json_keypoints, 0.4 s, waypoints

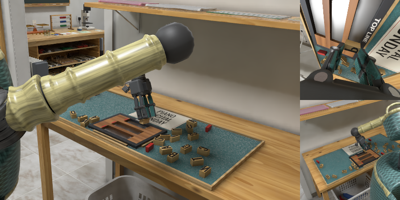R 694 -154 83, -7 -44 -90, 99 9 -12, 41. Camera -206 -1054 601, 67 66 -34, 71 -70 4
{"arm": {"points": [702.6, -101.9, 191.0, 663.9, -157.3, 87.2, 724.0, -151.7, 79.7]}}

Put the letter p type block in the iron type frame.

{"arm": {"points": [703.1, -101.8, 171.6, 670.1, -158.0, 67.7, 720.5, -153.2, 61.6]}}
